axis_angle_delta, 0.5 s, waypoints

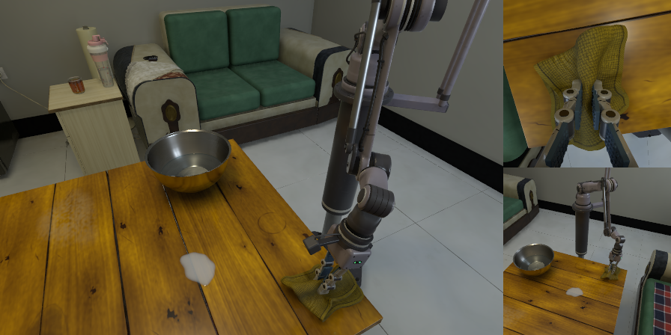R 508 -15 649, 16 -23 -96, -83 -56 0, 9. Camera 888 -43 1227, -76 -27 -60, -33 94 -1

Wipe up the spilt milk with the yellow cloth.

position: 2.9 -4.5 5.6; rotation: -0.40 0.84 0.36 0.2; gripper: 0.5
